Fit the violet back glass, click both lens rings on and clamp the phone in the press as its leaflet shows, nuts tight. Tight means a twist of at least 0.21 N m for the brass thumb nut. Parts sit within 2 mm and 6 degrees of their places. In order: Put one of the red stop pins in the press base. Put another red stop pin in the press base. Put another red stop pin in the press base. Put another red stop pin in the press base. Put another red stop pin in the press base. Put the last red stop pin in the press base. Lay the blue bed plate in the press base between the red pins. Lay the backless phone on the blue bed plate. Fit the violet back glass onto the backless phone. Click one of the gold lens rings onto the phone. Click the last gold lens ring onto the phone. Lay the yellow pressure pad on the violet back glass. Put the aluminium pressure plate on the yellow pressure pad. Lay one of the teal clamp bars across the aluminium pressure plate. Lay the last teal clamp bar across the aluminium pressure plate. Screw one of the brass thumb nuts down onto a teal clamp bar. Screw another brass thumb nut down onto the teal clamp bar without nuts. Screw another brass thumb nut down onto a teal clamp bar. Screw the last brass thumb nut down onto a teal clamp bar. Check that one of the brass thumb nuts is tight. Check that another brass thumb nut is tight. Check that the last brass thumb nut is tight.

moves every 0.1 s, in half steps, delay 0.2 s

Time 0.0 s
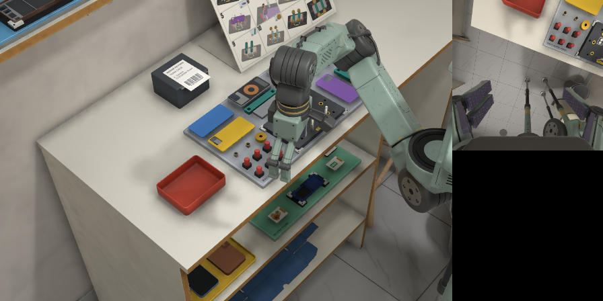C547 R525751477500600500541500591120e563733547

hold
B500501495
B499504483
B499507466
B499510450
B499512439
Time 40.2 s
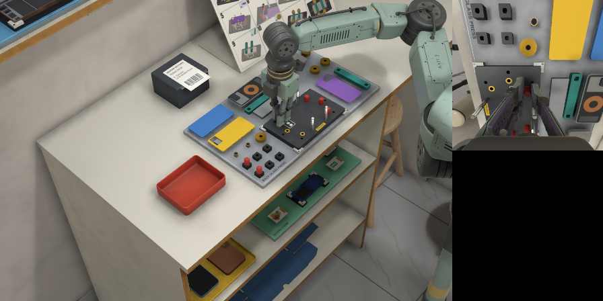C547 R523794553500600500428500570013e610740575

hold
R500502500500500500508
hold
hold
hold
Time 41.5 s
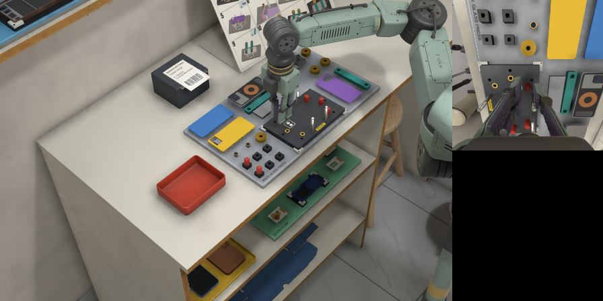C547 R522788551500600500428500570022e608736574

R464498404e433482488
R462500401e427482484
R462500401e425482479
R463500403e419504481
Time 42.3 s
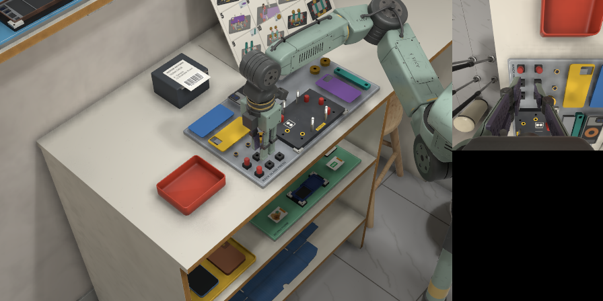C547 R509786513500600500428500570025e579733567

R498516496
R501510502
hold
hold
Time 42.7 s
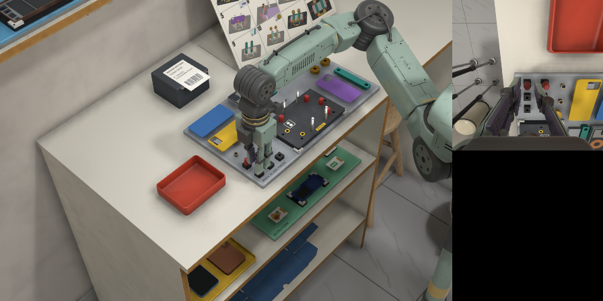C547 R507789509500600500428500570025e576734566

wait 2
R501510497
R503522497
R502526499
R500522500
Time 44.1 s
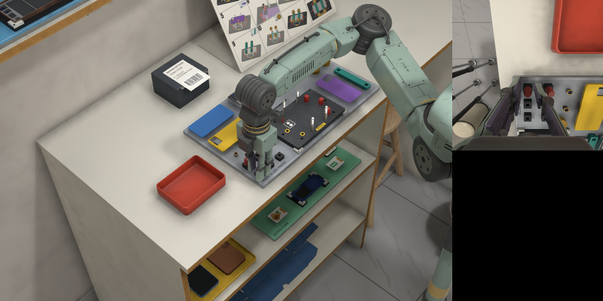C547 R507795508500600500428500570021e576738567

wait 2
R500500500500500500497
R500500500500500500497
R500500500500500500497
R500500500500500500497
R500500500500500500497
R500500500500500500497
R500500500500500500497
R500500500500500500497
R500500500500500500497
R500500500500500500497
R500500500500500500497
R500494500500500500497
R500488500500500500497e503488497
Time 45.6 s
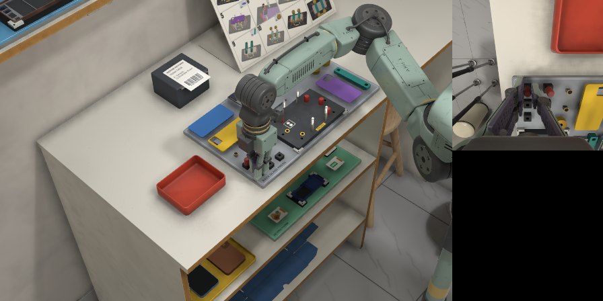C547 R507795508500600500428500570013e576738567

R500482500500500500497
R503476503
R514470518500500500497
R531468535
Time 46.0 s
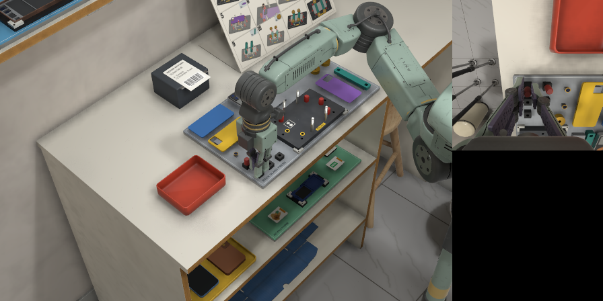C547 R508791509500600500428500570013e577735566

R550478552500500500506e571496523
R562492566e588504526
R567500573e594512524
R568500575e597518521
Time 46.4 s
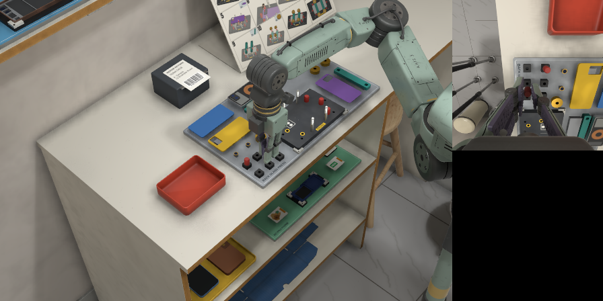C547 R517787519499600500428499570014e590735571

R567500571e594520515
R565502567e589520509
R554506557e574518504
R540512541
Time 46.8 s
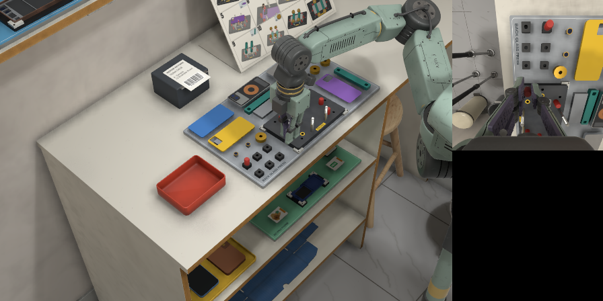C547 R531787534499600500428500570013e611739574

R521518523
R506520508
R501512502
R500504500
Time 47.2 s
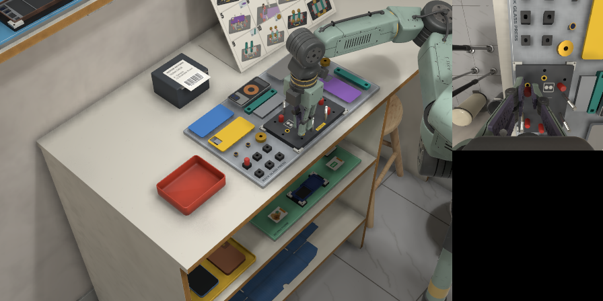C547 R536790540500600500428500570013e618742575

hold
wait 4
R500502500
hold
R500506500
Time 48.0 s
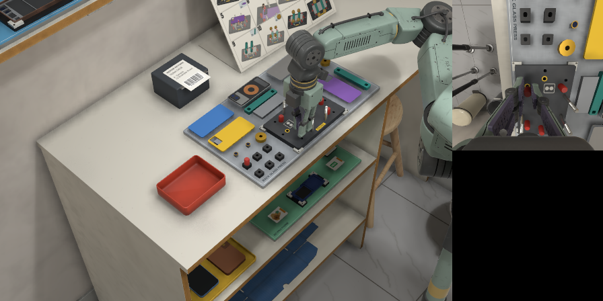C547 R536791540500600500428500570013e618743575

R500508500
R500510500
R500510500
R500512500
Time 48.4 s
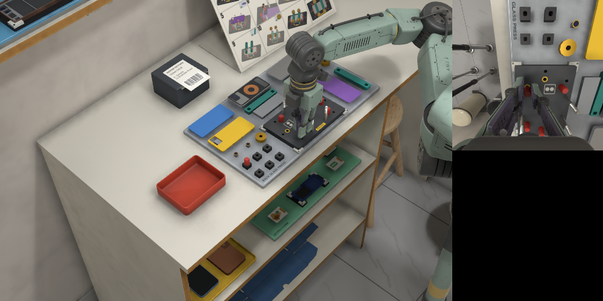C547 R536792540500600500428500570013e618744575

R500512500
R500508500
hold
R500502500
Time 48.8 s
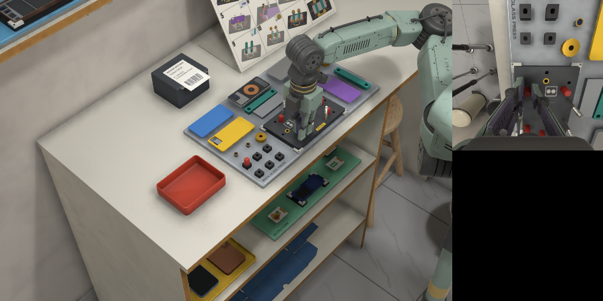C547 R536794540500600500428500570013e618745575

hold
hold
R500502500500500500510
R500502500500500500508
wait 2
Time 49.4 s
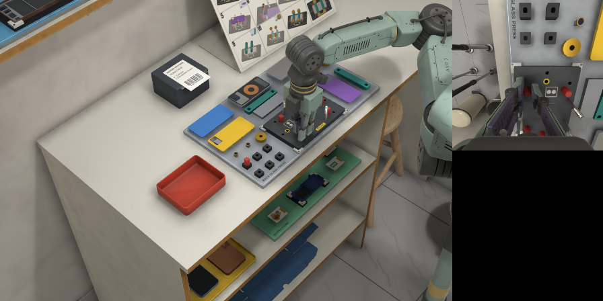C547 R536795540500600500428500570018e618745575

R500496500
R500488500
R500478500
R500472500e500480496
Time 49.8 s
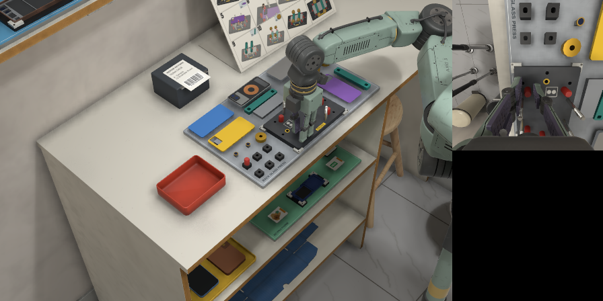C547 R536793540500600500428500570021e618745575

R489468494500500500504
R470466481
R447472464
R427486454e409474492
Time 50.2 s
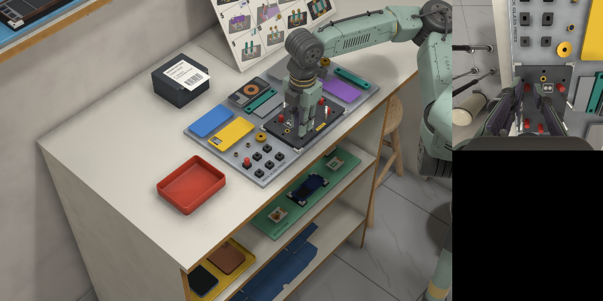C547 R534787538500600500428500570025e615740575

R417498447e400478487
R415500446e398482482
R415500446e400486477
R417500447e407490473
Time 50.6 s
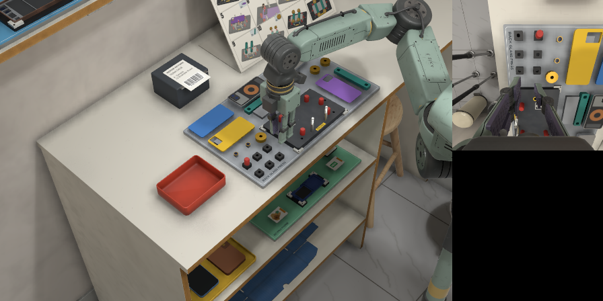C547 R517785527500600500428500570025e595736572

R424504453e418496473
R439508461e435500476
R461516476e459504486
R483520490
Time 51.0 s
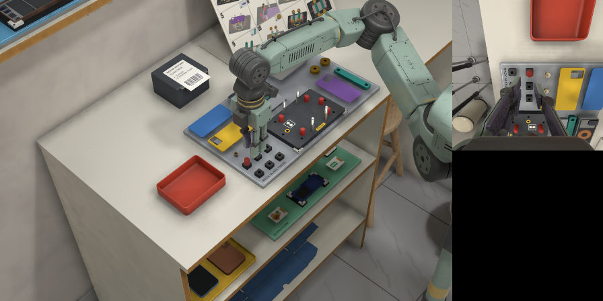C547 R502786517501600500428500570025e577734566

R495518498
hold
hold
hold
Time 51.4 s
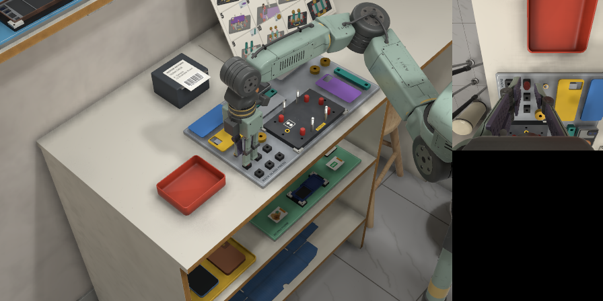C547 R499789516500600500428500570025e574736566

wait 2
R502512499
R504522498
R502526499
R500522500
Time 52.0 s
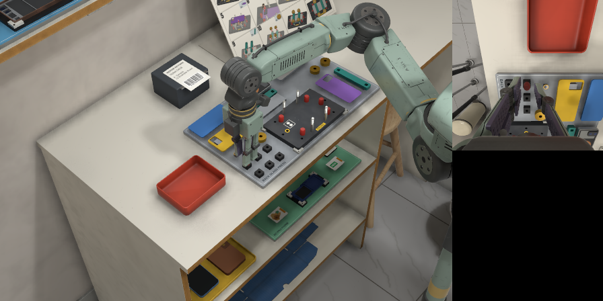C547 R500790516500600500428500570025e575736566

R500516500
R500510500
R500506500
hold
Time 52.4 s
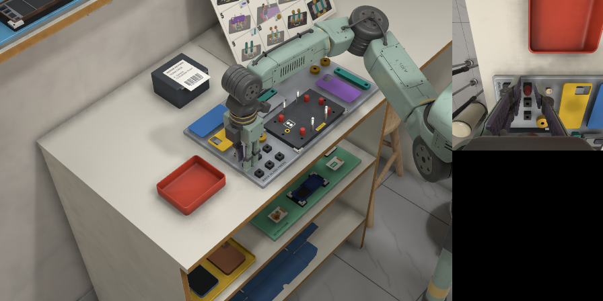C547 R500795516500600500428500570025e574739567

hold
R500500500500500500485
hold
hold
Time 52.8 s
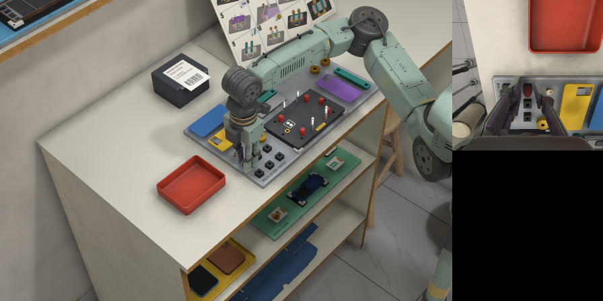C547 R500795516500600500428500570025e574739567

hold
hold
hold
R500500500500500500497
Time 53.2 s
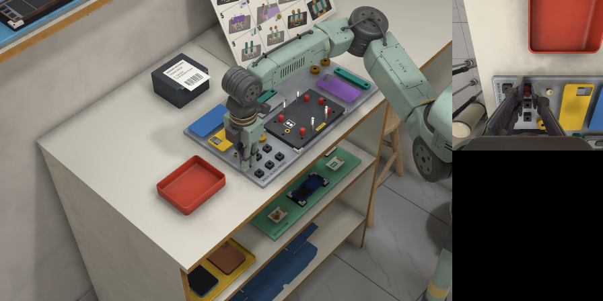C547 R500795516500600500428500570013e574739567

R500500500500500500497
R500500500500500500497
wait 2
R500500500500500500497
R500500500500500500497
R500500500500500500497
R500500500500500500497
R500500500500500500497
R500496500500500500497
R500492500500500500497
R500486500500500500497
R500480500
R511472510500500500497e516484502
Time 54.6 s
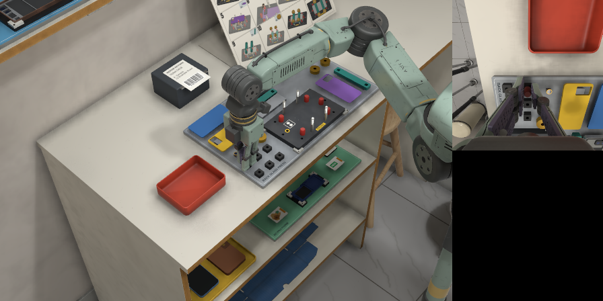C547 R500794516500600500428500570013e574738567

R532466532e542482510
R553470555e571490523
R570484569499500498497e590504530
R575498576e600508528
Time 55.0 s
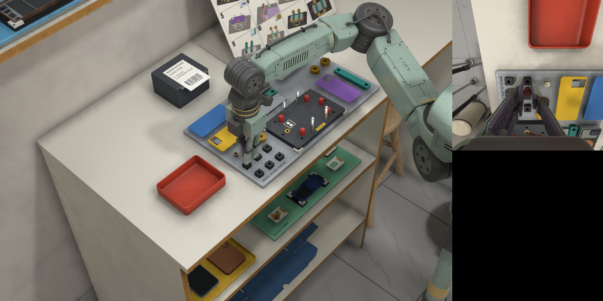C547 R504788520500600500428499570013e583736569

R579502579e605514524
R574504572e595516517
R559508559e577518512
R539516539e551514506
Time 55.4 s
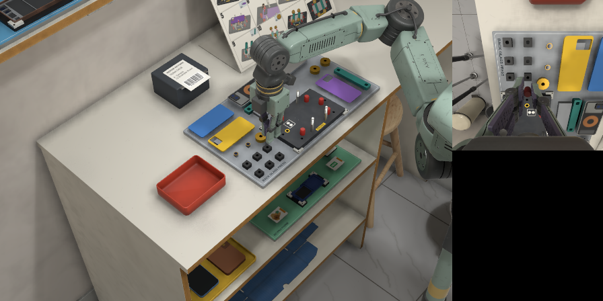C547 R520787536500600500428500570013e604739574

R518518521
R504516505
R499510498500500500500
hold
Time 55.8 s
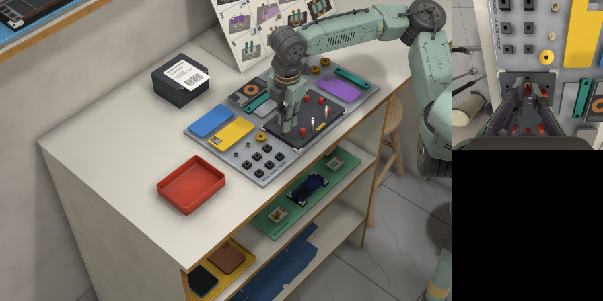C547 R527790543500600500428500570013e610741575

hold
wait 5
R500502500
R500506500
R500508500
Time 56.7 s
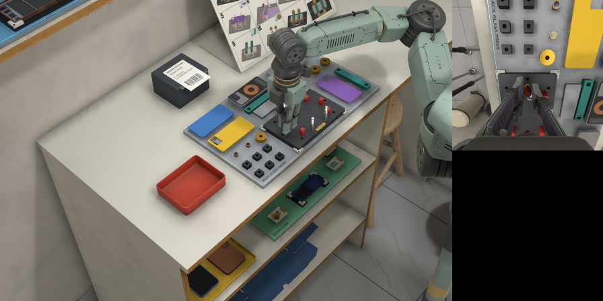C547 R527791543500600500428500570013e610741575

R500510500
R500510500
R500510500
R500510500
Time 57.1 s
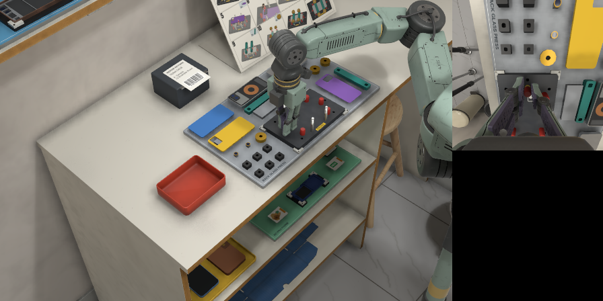C547 R527793543500600500428500570013e610742575

hold
R500504500
hold
R500500500500500500497
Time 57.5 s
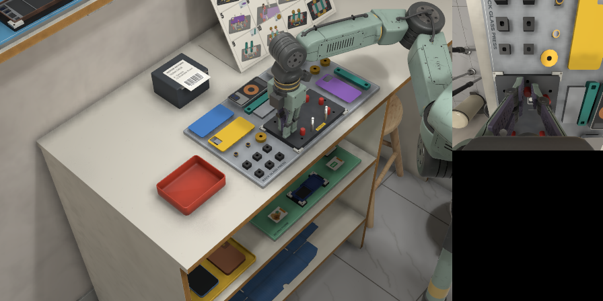C547 R527794543500600500428500570013e610743575

R500500500500500500497
hold
hold
R500502500500500500510
R500502500500500500508
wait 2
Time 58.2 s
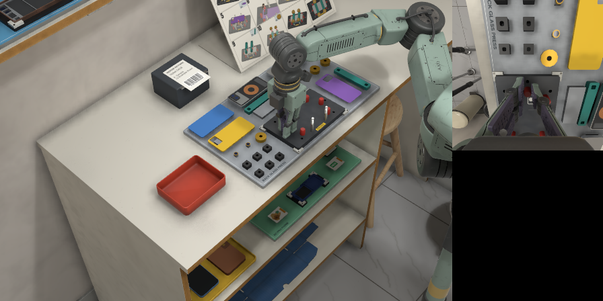C547 R527795543500600500428500570018e610743575

R500494500
R500488500
R500478500
R500472500
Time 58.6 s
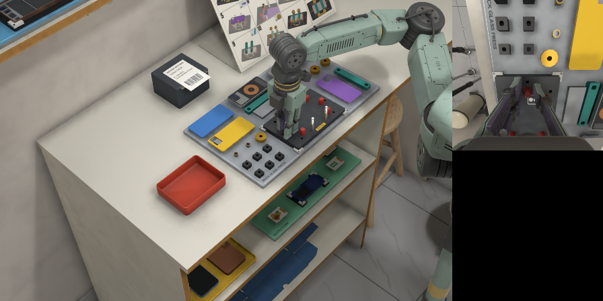C547 R527794543500600500428500570021e610743575

R483470505500500500540e485482496
R450478516500500500540e458482495
R421488524500500500540e429488492
R399496529500500500537e413496491
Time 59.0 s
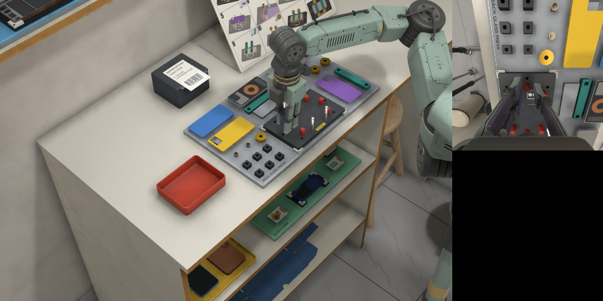C547 R524788544500600500428500570024e607740575

R394498532e406498485
R387500532
R387502532
R390502533
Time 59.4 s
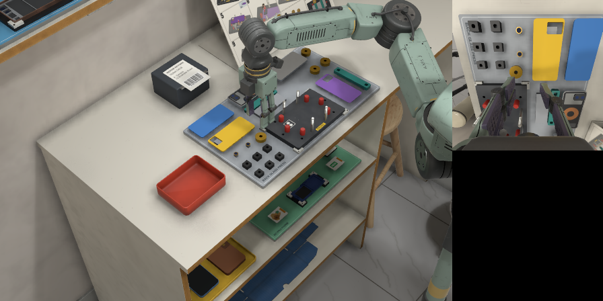C547 R503787550501600499428501570056e587740571

R404508530e416506468
R423520523e435508472
R450528516e460512483
R477528508
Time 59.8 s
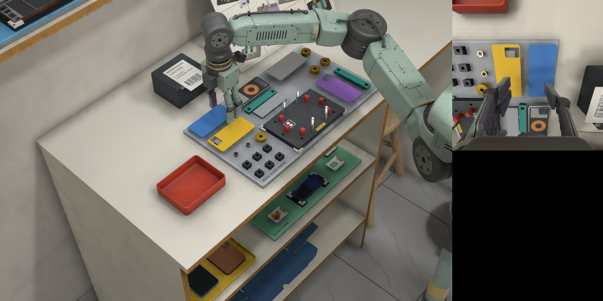C547 R482788556501600499428501570063e569742565

R495518502
R500508500
hold
hold
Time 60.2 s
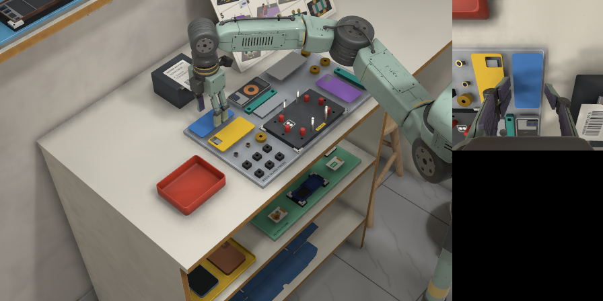C547 R478793557500600500428500570063e567744564

hold
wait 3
R500510500
R501520497
R501522497
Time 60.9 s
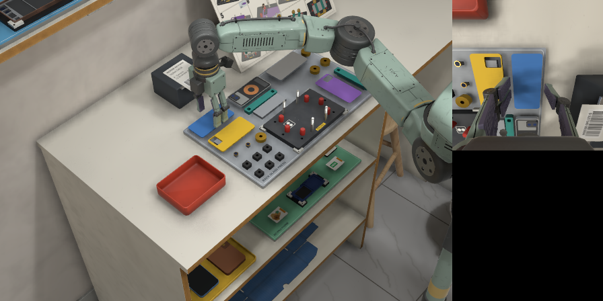C547 R477793557500600500428500570063e567744564

R500514500
hold
R500502500
R500502500500500500490
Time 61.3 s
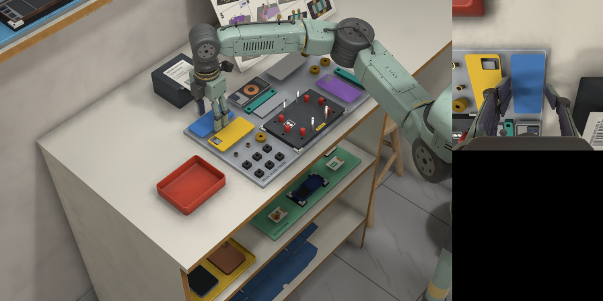C547 R478797557500600500428500570063e567746565

hold
R500500500
hold
hold
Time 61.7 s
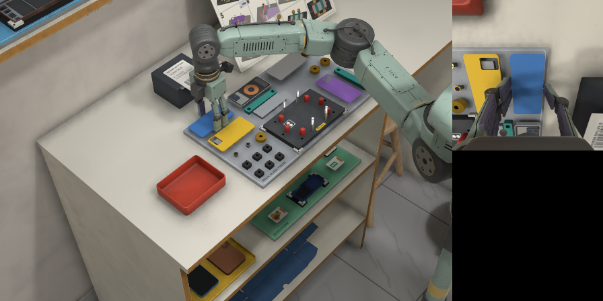C547 R478797557500600500428500570058e567746565

R500500500500500500495
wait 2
R500490500
R502476499
R515452500e511472500
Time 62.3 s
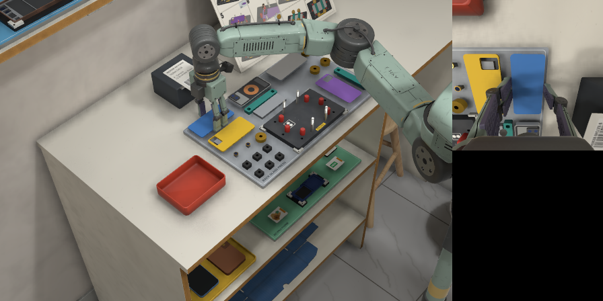C547 R478797557500600500428500570057e567746565

R532436499e526462504
R559432500e550462515
R583446500e574470524
R598468500
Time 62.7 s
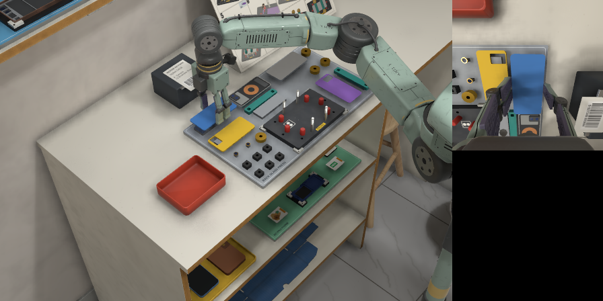C547 R482786557499600500428499570057e573739566

R607484499
R608496498
R611500499e602498518
R608500498e602500512
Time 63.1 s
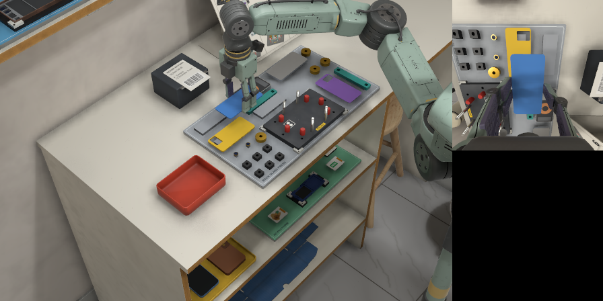C547 R503780557499600501428499570057e594737572

R608502498e601504505
R608510498e604512502
R600518499e598518498
R576532499
